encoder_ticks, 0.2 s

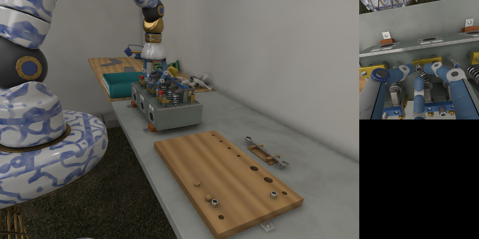R joints -31 22 -2 106 2 52 -23, 440 218 129, 0 1 -100, 62 78 1, 18, tips 0 -17 146, 15 8 147, -14 8 146. Torso joints 515. Base. Camera 163 -577 354, 41 82 -41, 90 -43 4
1690,2299,2020,3256,2070,2634,1782,18,0,-17,146,15,8,147,-14,8,146,515,0,0,2048

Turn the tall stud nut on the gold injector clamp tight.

1729,2298,2069,3257,2045,2635,1461,18,0,-17,146,15,8,146,-14,9,146,515,0,0,2048
